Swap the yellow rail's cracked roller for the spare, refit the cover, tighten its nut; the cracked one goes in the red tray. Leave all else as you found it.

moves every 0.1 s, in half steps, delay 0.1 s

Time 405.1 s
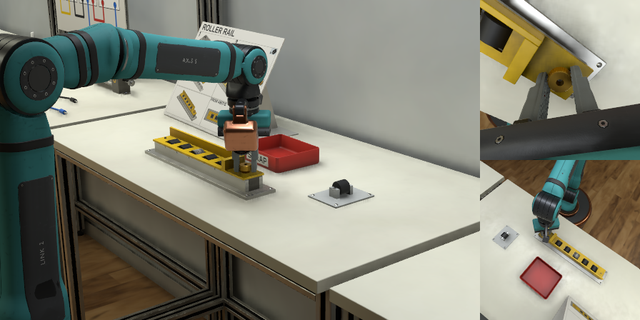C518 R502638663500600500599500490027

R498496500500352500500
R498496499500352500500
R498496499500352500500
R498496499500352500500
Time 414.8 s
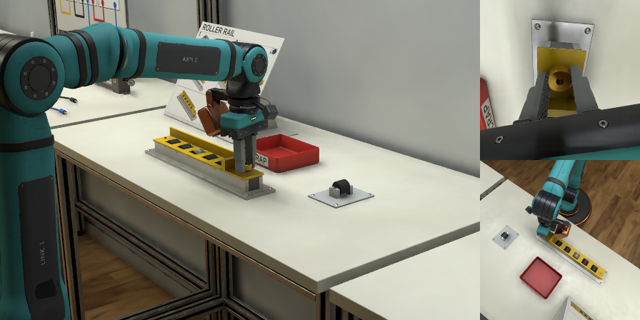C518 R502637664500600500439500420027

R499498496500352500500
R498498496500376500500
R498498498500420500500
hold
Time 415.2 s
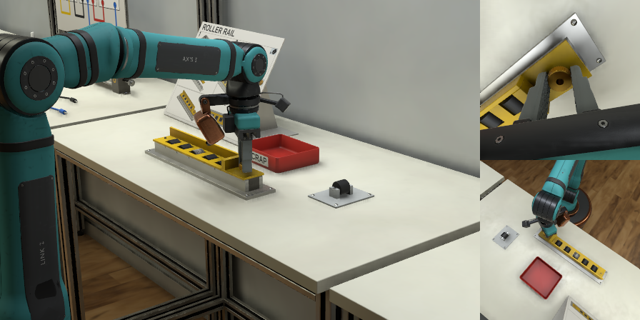C518 R502637663500600500526500404027

hold
hold
hold
R499498497500548500513
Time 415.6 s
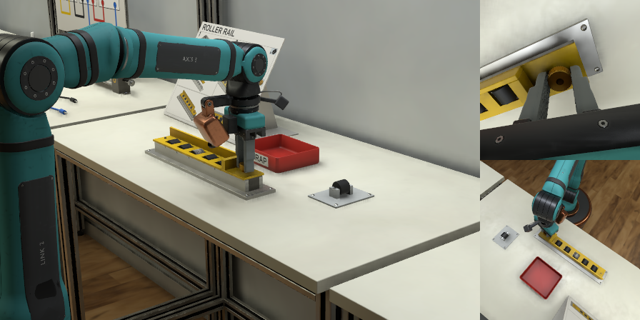C518 R502637663500600500542500409027

R497498497500594500500
R499498497500632500500
R498498500500644500500
R498498500500648500500
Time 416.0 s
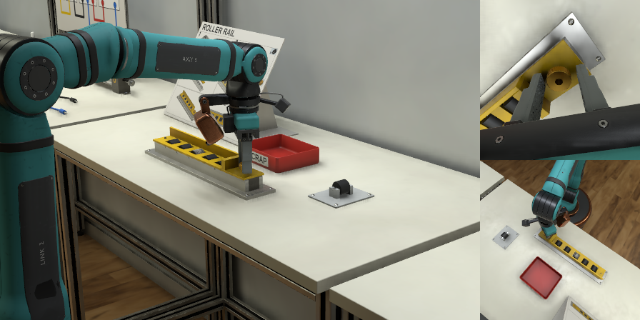C518 R502637663500600500504500400040

R498498498500648500500
R497498499500648500500
R499498498500648500500
R499498499500648500500
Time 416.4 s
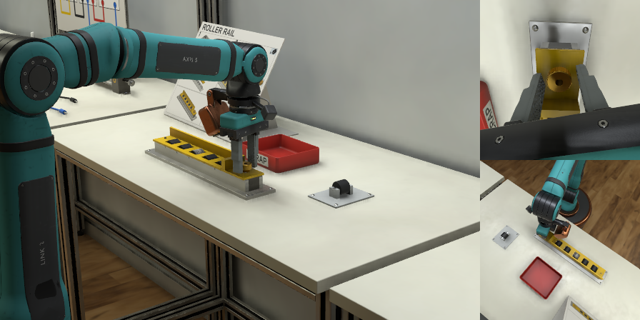C518 R502637663499600500429499430040

R498498499501648498500
R498498499501648498500
R498498498500648498500
R498498498500650500500
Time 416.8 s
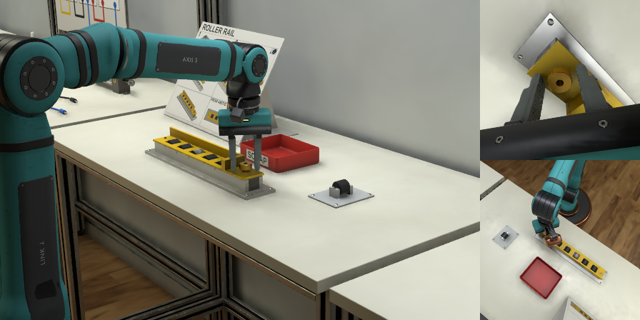C518 R502637663499600500400499506040

R498498499500650500500
R497498499500650500500
R499498498500648500500
R498498499500648500500
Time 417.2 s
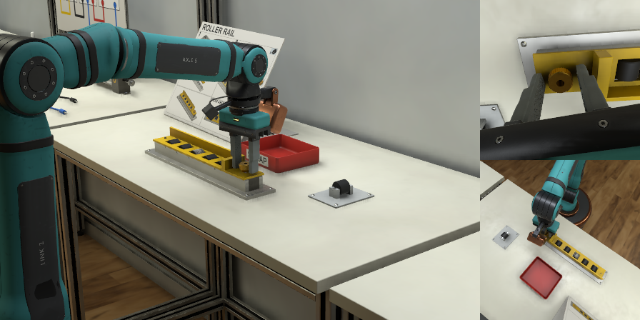C518 R502637663499600500430499571040

R498496499500648500500
R498496499498648499500
R498496500498648500500
R498498498498648500500
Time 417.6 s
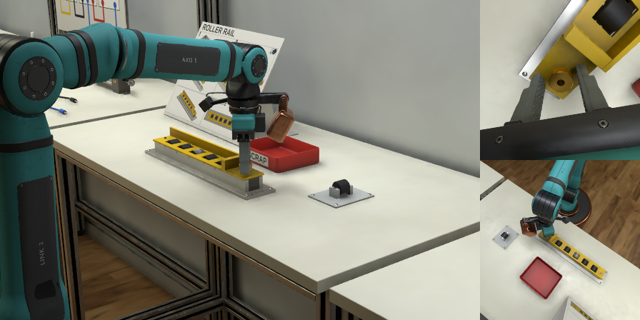C518 R502637663500600501506499600040

R499498498500648500500
R499498498500648500500
R499498499500642500500
R498498499500602500500
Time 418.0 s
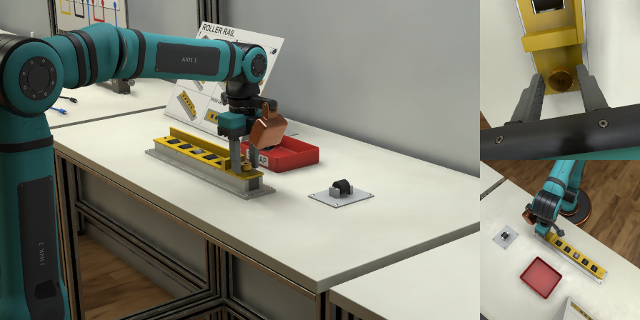C518 R502637663500600500584500554040

R498498499500558500500
hold
hold
hold
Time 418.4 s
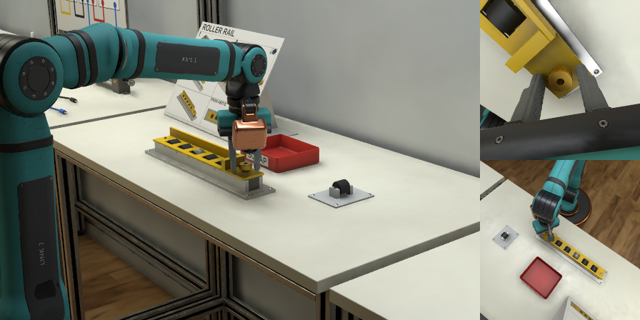C518 R502637663500600500599500512040

hold
R498498498500500500460
hold
hold
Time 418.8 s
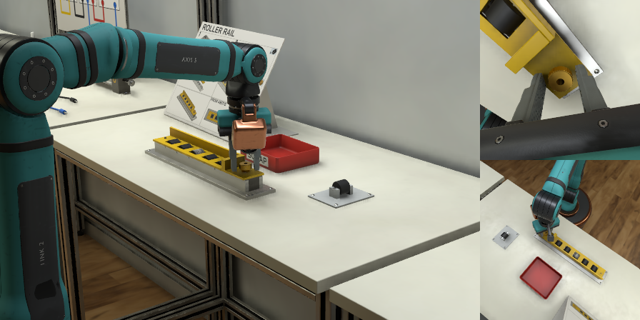C518 R502637663500600500599500512028

hold
R498498500500474500500
R498498500500430500500
R498498500500388500500
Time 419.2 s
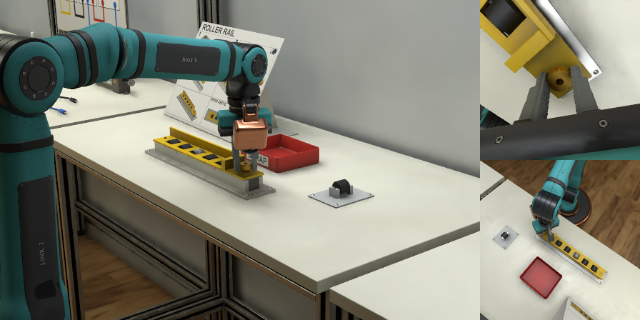C518 R502637663500600500598500518027

R496498499500364500500
R496498498500354500500
R497498498500352500500
R496498498500352500500
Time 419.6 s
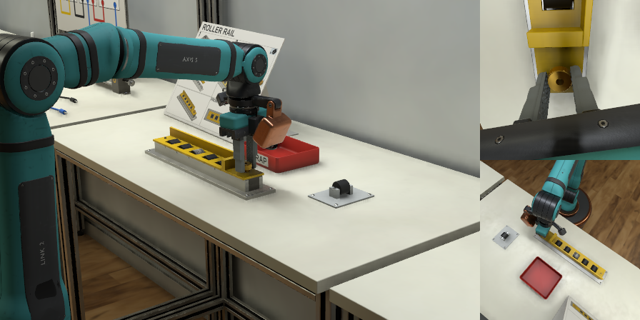C518 R502637663500600500560500580027

R496498498500352500500
R495498498500352500500
R496498499500350500500
R496498498500350500500
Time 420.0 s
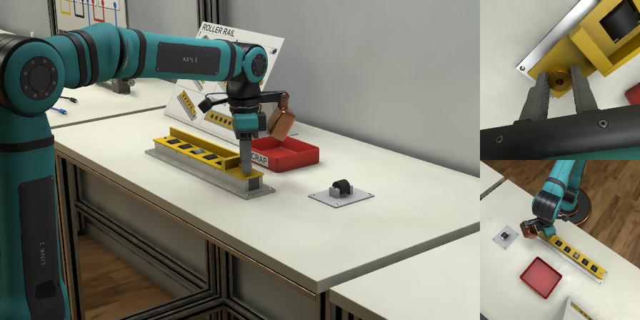C518 R502637664500600500482500598027

R497498497500350500500
R495498497500352500500
R495498496499352502500
R496498495498352501500
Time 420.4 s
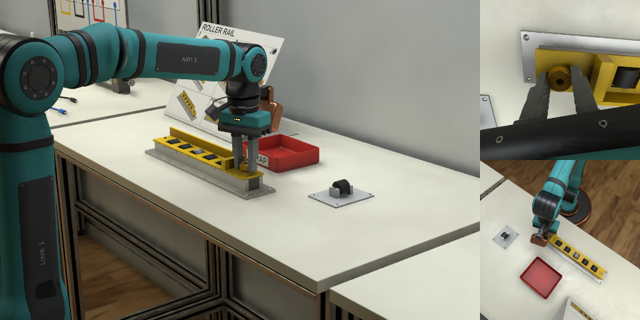C518 R502637664500600500420500560027

R496498497499352503500
R497498497500352502500
R498498496500352502500
R497498495500350500500
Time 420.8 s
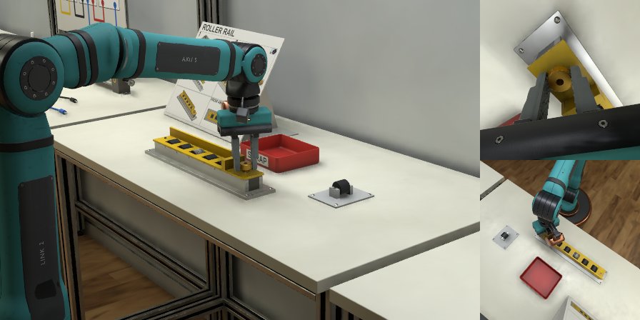C518 R502637664500600500404500472026

R497498497500350500500
R498498496500350500500
R497498497500352500500
R498498497499352498500
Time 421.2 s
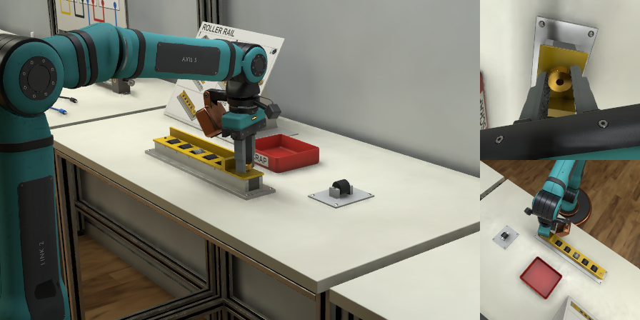C518 R502637664500600500457500409026

R499498496499352498500
R498498496500376500500
R498498498498420500500
hold
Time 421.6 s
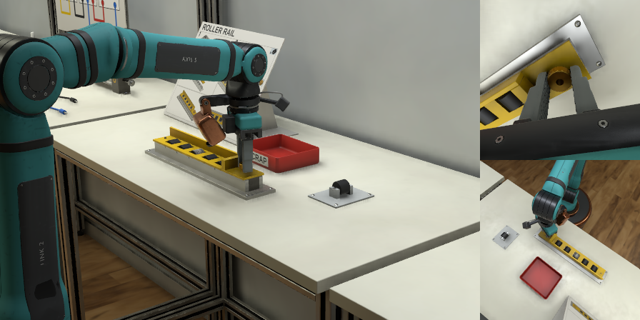C518 R502637663500600500533500406026

hold
hold
R499498497500500500500
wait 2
R499498497500546500514
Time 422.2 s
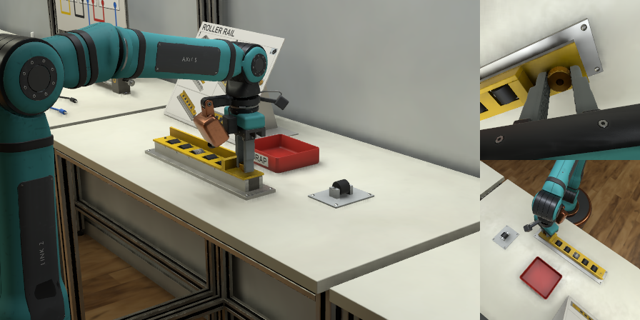C518 R502637663500600500542500409026

R499498497500594500500
R498498499500632500500
R498498500500644500500
R498498498500646500500
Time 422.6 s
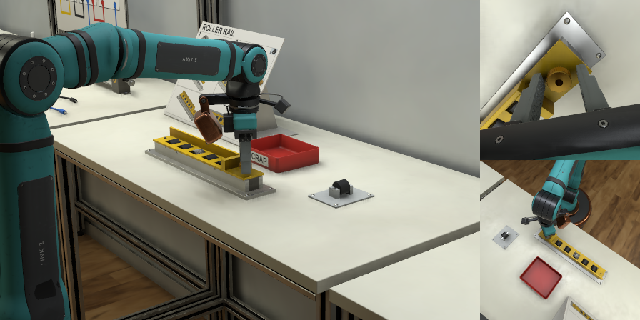C518 R502637663500600500504500400040

R498498498500648500500
R497498499500648500500
R497498499500648500500
R499498499500648500500
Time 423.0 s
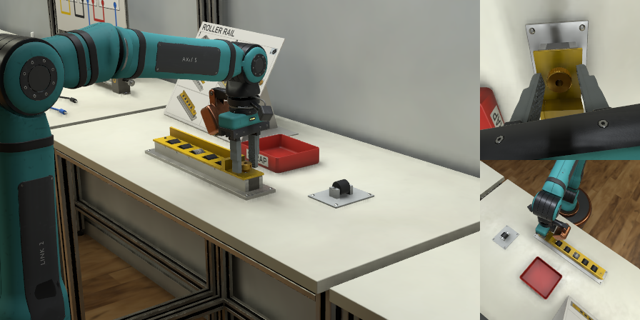C518 R502637663500600500422500437040

R498498499500650500500
R499496497500650500500
R498496498500650500500
R498496498500648500500
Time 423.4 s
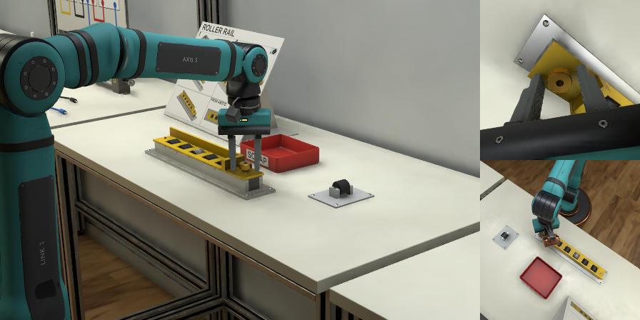C518 R502637663499600500401499516040

R498498499499648498500
R497498499499648498500
R499498498499648498500
R498498499500648500500
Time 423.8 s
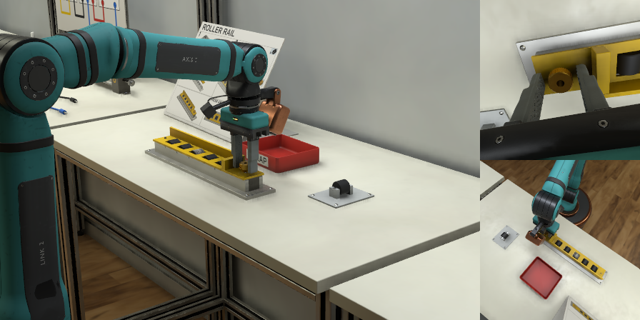C518 R502637663500600500446500584040

R498498499500648500500
R498498499500648500500
R498498500500648500500
R498498498500648500500
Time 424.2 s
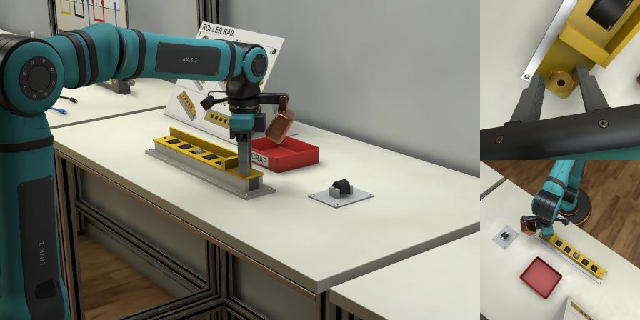C518 R502637663499600500526500597040

R499498498500650500500
R499498498500650500500
R499498499499642499500
R498498499498602499500
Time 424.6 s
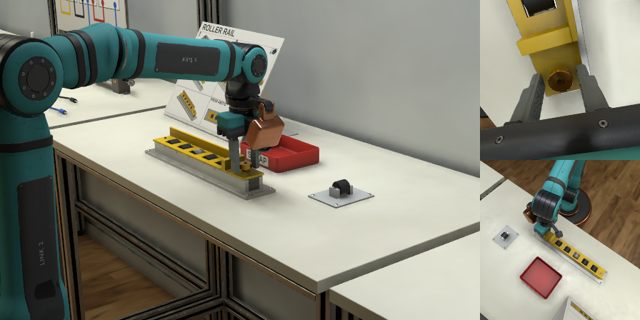C518 R502637663500600501584500554040

hold
R498496500500520502500
hold
hold
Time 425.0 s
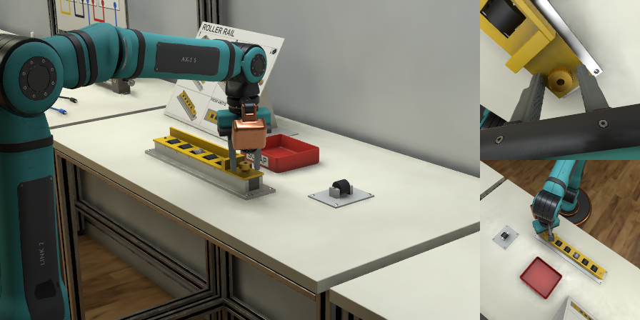C518 R502637663500600500599500512040

R498498498500500500500
hold
hold
R498498500500500500460
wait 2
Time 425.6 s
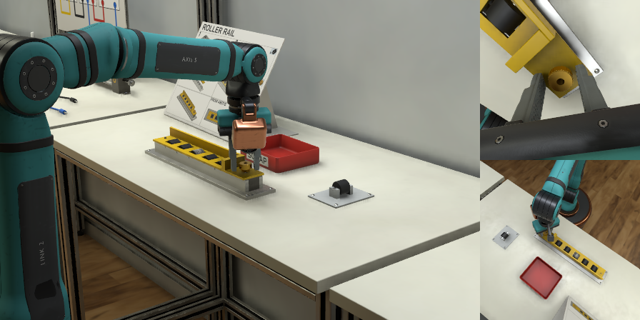C518 R502637663500600500599500512029

hold
R498498498500476500500
R498498500500430500500
R498498500500388500500
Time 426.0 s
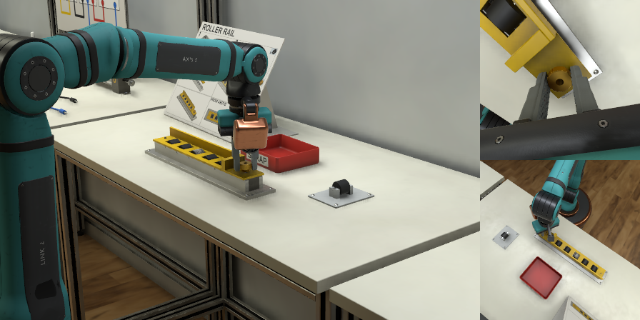C518 R502637663500600500598500518027

R496498499500364500500
R496498498502354501500
R497498498502352501500
R496498498500350500500
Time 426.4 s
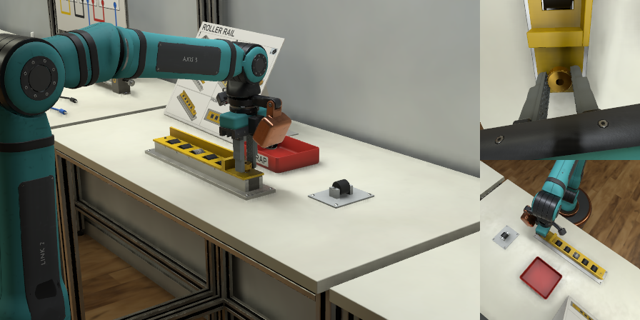C518 R502637663500600500561500580027

R496498498500352500500
R495498498500352500500
R496498499500352500500
R496498498500350500500
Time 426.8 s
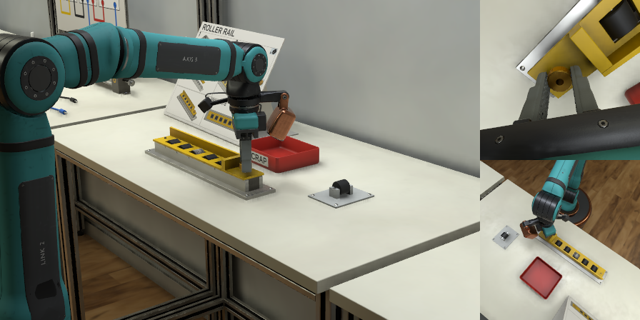C518 R502637664500600500482500598027

R497498497500350500500
R495498497500350500500
R495498496500350500500
R496498495500350500500
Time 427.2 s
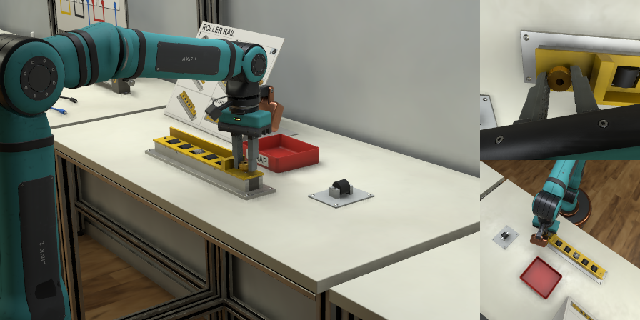C518 R502637664500600500415500552027

R496498495500350500500
R497498497500352500500
R498498496500352500500
R497498495500352500500
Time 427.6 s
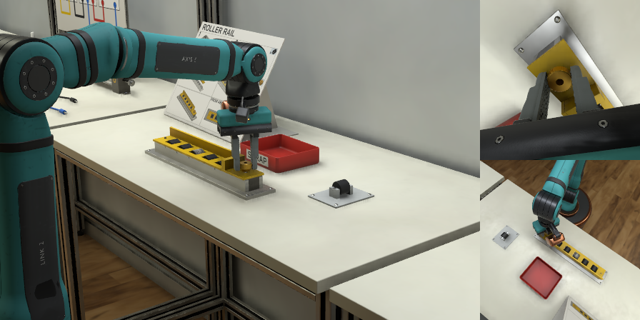C518 R502636664500600500404500471027

R497498497500350500500
R498498496500350500500
R499498496500350500500
R498498497500352500500
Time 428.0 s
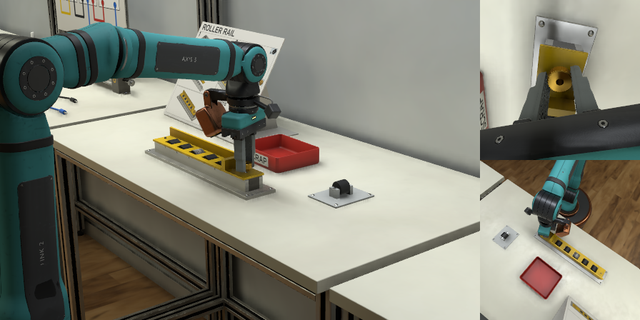C518 R502636664500600500457500410027

R499498496499352498500
R499498496500376500500
R498498498500420500500
R499498498
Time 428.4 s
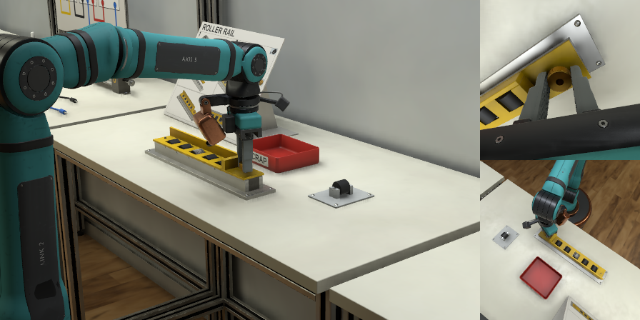C518 R502636663500600500526500403027

hold
hold
hold
R499498497500546500513
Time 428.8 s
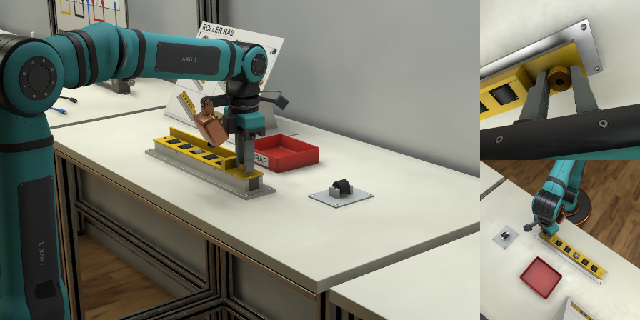C518 R502636663500600500541500409027

R499498497500592500500
R499498497500630500500
R499498498500644500500
R498498498500650500500
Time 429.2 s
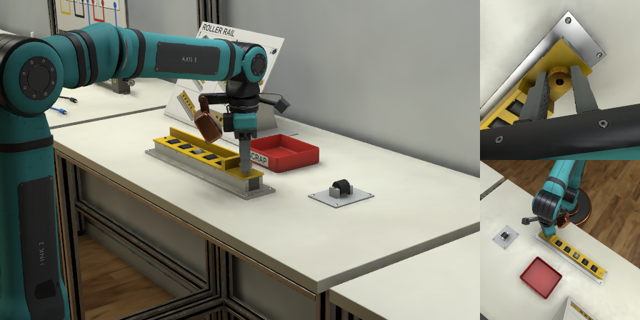C518 R502636663500600500505500400027

R499498496500650500500
R499498498500650500500
R499498498500648500500
R499498499500650500500
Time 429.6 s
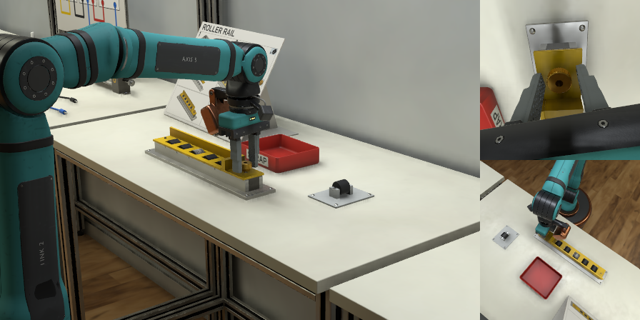C518 R502636663500600500422500437040

R498498499500648500500
R498498499500648500500
R498498500500648500500
R498498498500650500500
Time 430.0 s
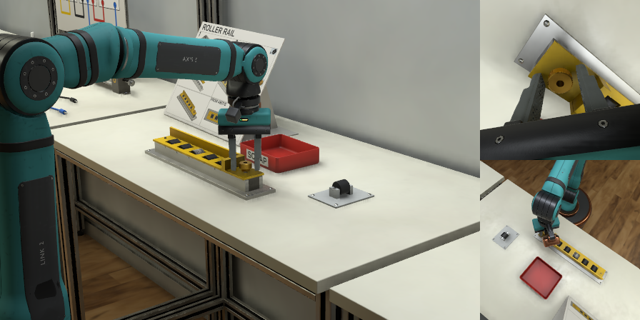C518 R502637663500600500401500516040

R498498499500650500500
R497498499499648498500
R497496500499648498500
R498496499498648499500
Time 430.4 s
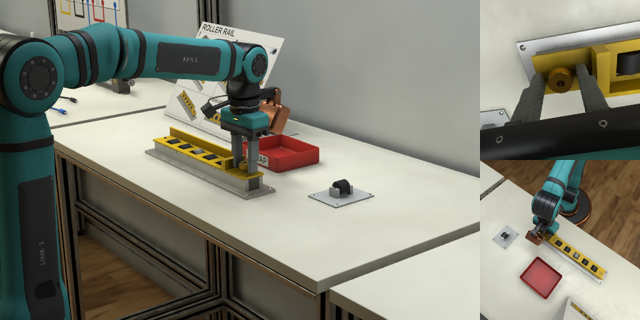C518 R502637663499600500438500578040

R498496499500648500500
R499498498500648500500
R498498498500648500500
R498498498500650500500
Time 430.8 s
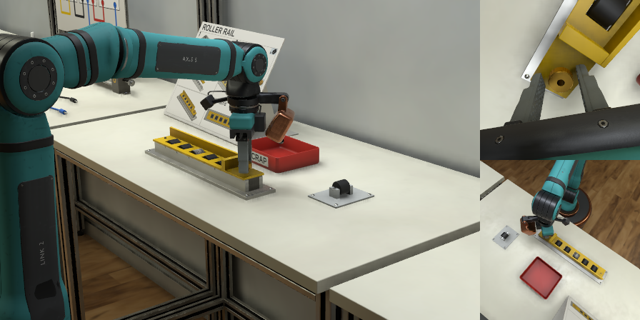C518 R502636663499600500526500597040

R498498501500650500500
R500498500500648500500
R499498499500640500500
R498498499500602500500
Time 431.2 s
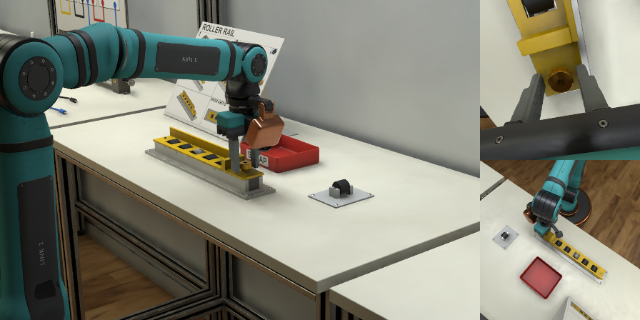C518 R502637663500600501589500545040

hold
R498498500498522500500
hold
hold
